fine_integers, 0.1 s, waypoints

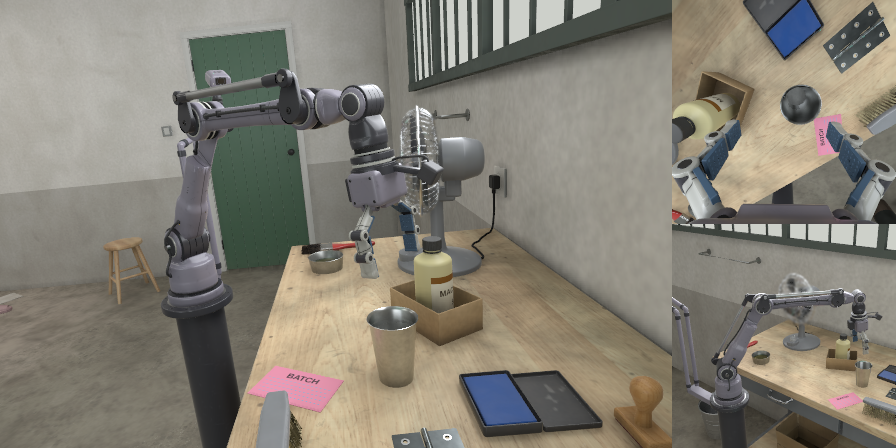R 443 -368 1074, 12 -6 -99, -64 -77 -3, 106. Camera 377 -974 1297, -2 97 -25, 100 0 -9
44303,-36845,107370,29377,-10565,2008,10584

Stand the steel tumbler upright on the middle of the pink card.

43635,-39865,106413,29327,-11423,203,10600
